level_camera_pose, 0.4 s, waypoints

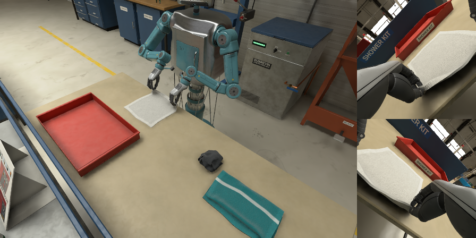R -167 802 1214, -5 100 -4, -74 -6 -67, 0, tips 17 41 123, 21 57 125, 4 56 124. L -17 803 1044, -5 100 -5, 74 7 67, 1, tips 17 -41 123, 22 -57 125, 4 -56 124. Base. Camera 1675, 0 67 74, 100 -1 0
R458700553495600496426494433000t500500500i500500500m500500500 L496701511495600495574507567001t500500500i500500500m500500500 B500500500

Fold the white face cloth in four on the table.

R443688538503600503428504431000t500513495i499489496m500497499 L481688496503600503572496569000t500487495i499510496m500503499
